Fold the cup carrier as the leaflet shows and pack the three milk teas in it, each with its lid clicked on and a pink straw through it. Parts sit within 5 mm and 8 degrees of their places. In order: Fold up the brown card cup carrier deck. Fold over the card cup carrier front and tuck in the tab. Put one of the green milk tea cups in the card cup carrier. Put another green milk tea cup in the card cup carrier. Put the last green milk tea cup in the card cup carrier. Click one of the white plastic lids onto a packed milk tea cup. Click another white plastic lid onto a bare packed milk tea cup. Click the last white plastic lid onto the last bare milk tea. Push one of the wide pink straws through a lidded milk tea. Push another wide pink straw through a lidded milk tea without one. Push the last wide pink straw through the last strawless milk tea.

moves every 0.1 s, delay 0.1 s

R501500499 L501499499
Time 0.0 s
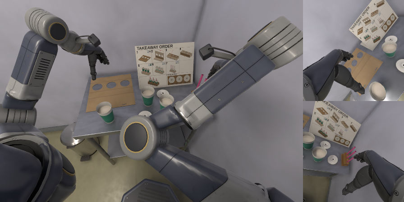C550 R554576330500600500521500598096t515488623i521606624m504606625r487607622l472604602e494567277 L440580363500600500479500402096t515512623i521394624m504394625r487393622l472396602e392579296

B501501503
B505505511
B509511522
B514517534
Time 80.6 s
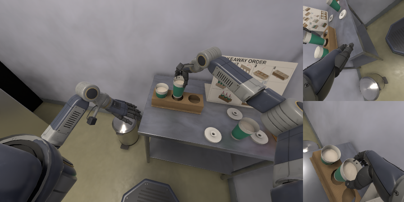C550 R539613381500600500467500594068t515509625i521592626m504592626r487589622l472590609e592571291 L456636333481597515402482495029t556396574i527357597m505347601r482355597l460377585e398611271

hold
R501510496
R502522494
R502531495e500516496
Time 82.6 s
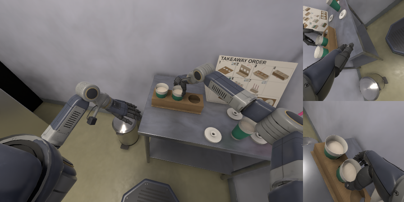C550 R540628379500600500467500594076t514504624i520596625m504595625r487591622l473591608e593578289 L456636333481597515402482495029t556396574i527357597m505347601r482355597l460377585e398611271

R532488475499507500500i500508498m500510500e528496478
R540495470499508500500r500507500e532499471
R542498468500508500500r500505500l499506497e530503468
R541500468500508500500e527505466
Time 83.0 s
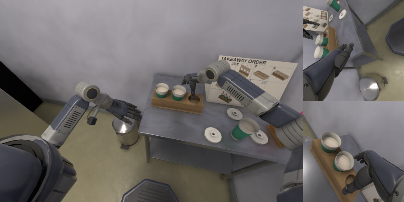C550 R552621370500600500475500597096t515488623i520603625m504607625r487603622l473600605e604576280 L456636333481597515402482495029t556396574i527357597m505347601r482355597l460377585e398611271

R540500469499508500500i501504499e524504465
R540500469499508500500l500502499e521505464
R540500469499508500500e519505462
R541500469500508500500e516503462
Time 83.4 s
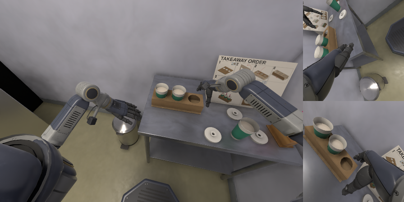C550 R570621357500600500487500599096t516487623i521604625m504607625r487607622l472604603e615579264 L456636334481597515402482495029t556396574i527357597m505347601r482355597l460377585e398611271

R541500469500508500500e514502461
R540500469499507500500e511503461
R539499469499507500500e508503462
R540499469500508500500e506502461
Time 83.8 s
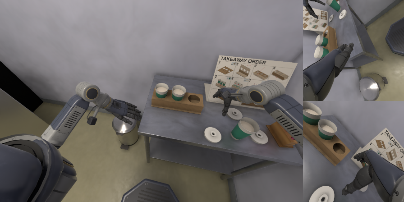C550 R588622344500600500499500600096t516487623i521605624m504607625r487607622l472604602e621580246 L456636334481597515402482495029t556396574i527357597m505347601r482355597l460377585e398611272

R540500469500508500500e504501461
R540499469499508500500
R539499470499508500500
R534499473500507500500
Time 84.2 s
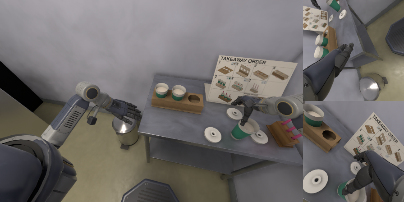C550 R605621330500600500511500599096t516487623i521605624m504607625r487607622l472604602e623581229 L456636334481597515402482495029t556396574i527357597m505347601r482355597l460377585e398611272

R527499479500505500500
R515500488499503499500
hold
R500500499500500500500
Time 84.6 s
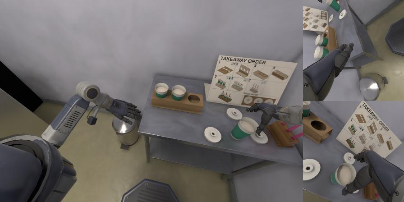C550 R617621322500600500519500598096t516487623i521605624m504607625r487607622l472604602e621583219 L456636334481597515402482495029t556396574i527357597m505347601r482355597l460377585e398611272

R499499500
hold
R499499499
hold
